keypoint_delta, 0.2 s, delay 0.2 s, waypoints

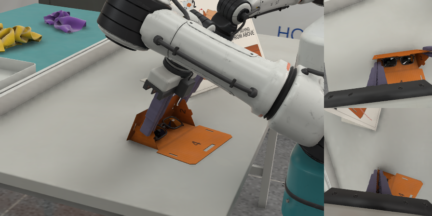R 72 459 1203, -41 91 5, 77 38 -51, 9. L -3 471 1041, -32 93 21, 55 0 84, 1. Base. Camera 515, 2 37 93, 100 -6 0

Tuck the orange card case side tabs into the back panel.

R497528489493489528484490534 L498501500498501496503501503 B499500500
